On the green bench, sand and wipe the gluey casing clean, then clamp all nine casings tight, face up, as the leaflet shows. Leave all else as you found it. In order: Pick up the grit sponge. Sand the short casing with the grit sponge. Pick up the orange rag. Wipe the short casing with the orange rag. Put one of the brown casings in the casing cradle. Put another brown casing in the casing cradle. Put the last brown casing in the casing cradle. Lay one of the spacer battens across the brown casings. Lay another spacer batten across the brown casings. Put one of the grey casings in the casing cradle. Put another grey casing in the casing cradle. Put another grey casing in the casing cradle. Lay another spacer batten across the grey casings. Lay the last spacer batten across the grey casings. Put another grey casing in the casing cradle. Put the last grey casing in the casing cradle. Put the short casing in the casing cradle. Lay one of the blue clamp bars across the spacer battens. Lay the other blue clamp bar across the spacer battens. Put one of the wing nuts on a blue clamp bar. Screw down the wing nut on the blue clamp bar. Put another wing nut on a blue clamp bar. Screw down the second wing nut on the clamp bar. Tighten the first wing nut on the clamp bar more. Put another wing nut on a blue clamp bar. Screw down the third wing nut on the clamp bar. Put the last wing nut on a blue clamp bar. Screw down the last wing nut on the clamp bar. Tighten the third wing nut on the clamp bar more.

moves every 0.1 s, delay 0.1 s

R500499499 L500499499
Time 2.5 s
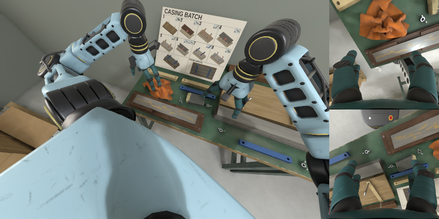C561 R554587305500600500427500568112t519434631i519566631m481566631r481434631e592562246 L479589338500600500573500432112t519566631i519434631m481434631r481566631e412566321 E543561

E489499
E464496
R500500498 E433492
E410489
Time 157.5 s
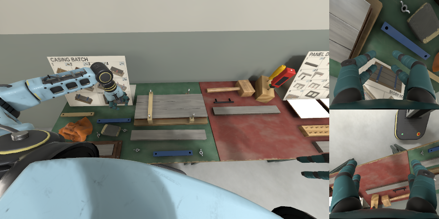C558 R610581251500600500404500527112t519434631i519566631m481566631r481434631e610540176 L434629339500600500419500441033t519525631i519476631m481475631r481525631e384557284 E516558

L439502495500477500500
L439503496500476500500
L439503496500476501500
L439503496500477501500
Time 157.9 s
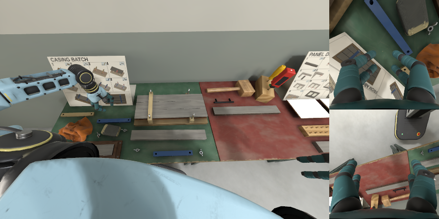C558 R610581251500600500404500527112t519434631i519566631m481566631r481434631e611540176 L413630338501600500439500421033t519525631i519476631m481475631r481525631e380547275 E516558

L439502496500477501500e496489485
L439503495500477500500
L439503496500477500500
L439503495500477501500
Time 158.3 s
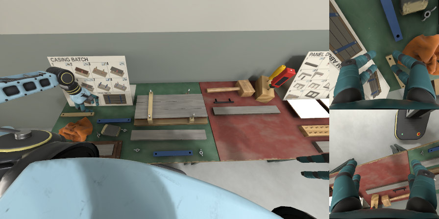C558 R610581251500600500404500527112t519434631i519566631m481566631r481434631e611540176 L392632337501600500464500407033t519525631i519476631m481475631r481525631e379543269 E516558

L440502496500477501500
L443502496500478501500
L453502497500481501500
L465502497500486501500
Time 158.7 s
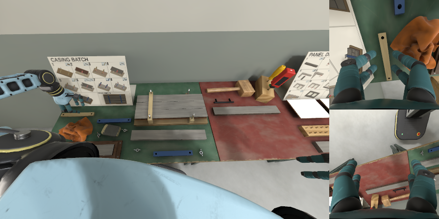C558 R610581251500600500404500527112t519434631i519566631m481566631r481434631e611540176 L371633335501600500491500400033t519525631i519476631m481475631r481525631e379542268 E516558

L480501498
L491500498501497501500
L498499499
hold
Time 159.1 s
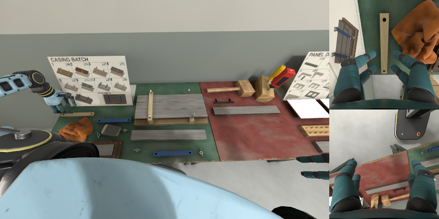C558 R610581251500600500404500527112t519434631i519566631m481566631r481434631e611540176 L362633335501600500503500400033t519525631i519476631m481475631r481525631e379543269 E516558

hold
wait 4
L501499499
hold
hold
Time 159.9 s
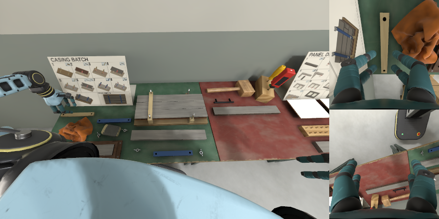C558 R610581251500600500404500527112t519434631i519566631m481566631r481434631e611540176 L362633335500600500503500400033t519525631i519476631m481475631r481525631e379543269 E516558

hold
L501511498
L501522497500499500500
L500533497
L500536498500499500500
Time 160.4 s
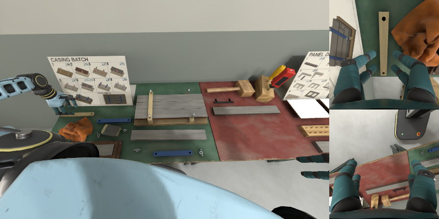C558 R610581251500600500404500527112t519434631i519566631m481566631r481434631e611540176 L362638334500600500504500400033t519525631i519476631m481475631r481525631e379544270 E516558

L500534498
L501527498
L501516498
hold
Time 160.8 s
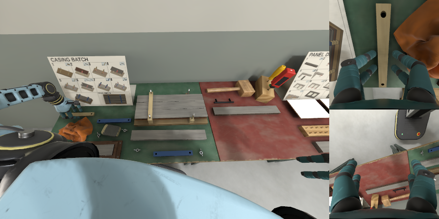C558 R610581251500600500404500527112t519434631i519566631m481566631r481434631e611540176 L362649334500600500504500400033t519525631i519476631m481475631r481525631e380550274 E516558

L500501499
Lt500494500i500505500m500506500r500494500
Lt500497500i500502500m500502500r500498500
Lt500493498i500511497m500511497r500489497
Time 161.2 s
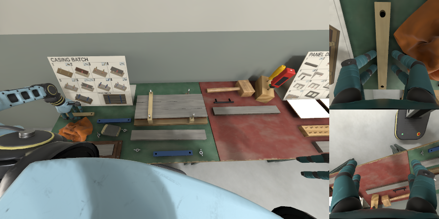C558 R610581251500600500404500527112t519434631i519566631m481566631r481434631e610540176 L362650334500600500504500400029t519522631i519477631m481477631r481523631e380550275 E516558

Lt500488496i500519493m500520493r500480493
Lt500486495i500523491m500523491r500477491
hold
Li500518493
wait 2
L501488499
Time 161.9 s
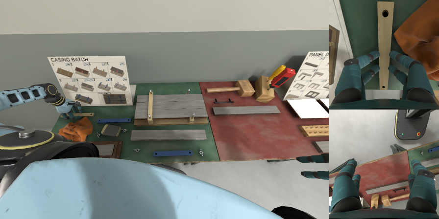C558 R610581251500600500404500527112t519434631i519566631m481566631r481434631e611540176 L362650334500600500504500400018t519518630i519483629m481483630r481517630e380551274 E516558

L504476499500501500500
L518466500500505500500
L534464501500509500500
L551468503500513500500
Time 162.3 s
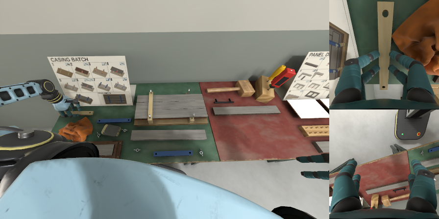C558 R610581251500600500404500527112t519434631i519566631m481566631r481434631e611540176 L365642334500600500501500400018t519518630i519483630m481483630r481517630e379547272 E516558

L560474503500516499500
L566479503500517499500
L568481503499518499500
L568482504499518499500
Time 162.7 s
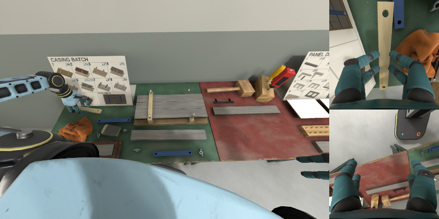C558 R610581251500600500404500527112t519434631i519566631m481566631r481434631e611540176 L385633335500600501483501401018t519518630i519483630m481483630r481517630e379542268 E516558

L568482504499518499500
L568482504500518499500
L568481503500518499500
L567481503500518500500
